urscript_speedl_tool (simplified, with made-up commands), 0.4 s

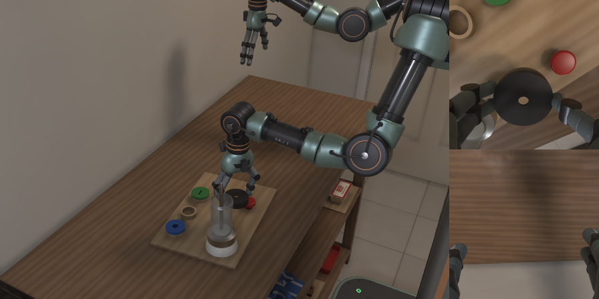R 104 621 1557, 0 100 0, -47 0 -88, 126, tips 0 -75 146, 12 74 147, -12 74 147. L 33 830 1067, -1 100 0, 88 1 47, 59, tips 0 38 145, 12 -38 147, -12 -38 147. Base. Camera 928, 0 54 84, 100 0 0

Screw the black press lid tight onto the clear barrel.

right: speedl(in_tool([0.000, 0.000, 0.000, 0.00, 0.00, 0.00]), a=5)
right: rq_move(0)
right: set_thumb([0.000, 0.000, 0.000])
right: set_index([0.000, 0.000, 0.000])
right: set_middle([0.000, 0.000, 0.000])
left: speedl(in_tool([0.011, -0.010, -0.161, -0.01, 0.00, -0.68]), a=5)
left: rq_move(166)
left: set_thumb([0.000, 0.000, 0.000])
left: set_index([0.000, 0.003, 0.000])
left: set_middle([0.000, 0.003, 0.000])
set_base([0.000, 0.000, 0.000])
